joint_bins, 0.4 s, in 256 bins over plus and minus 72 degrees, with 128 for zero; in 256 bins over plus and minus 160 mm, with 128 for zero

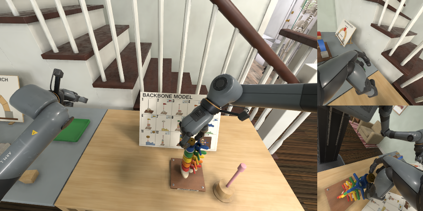R joints 97 72 -108 104 -34 61 85, 442 -97 1005, 0 1 -100, -48 88 0, 17, tips 16 23 107, 26 68 109, 6 45 64, -14 42 57. L joints 5 53 0 130 22 -80 115, 583 354 1084, 66 -39 -64, -42 -90 11, 26, tips 17 -17 108, 27 -76 110, 6 -44 75, -13 -41 66. Torso joints 657. Base. Head 3 39. Camera 136 4 1423, 77 4 -63, 5 -100 0

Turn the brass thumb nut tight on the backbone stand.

130 103 132 107 119 170 76 44 129 128 128 128 129 128 128 127 135 128 126 135 128 128 128 128 128 128 128 70 128 128 128 128 128 128 128 128 128 128 128 128 127 128 128 128 128 128
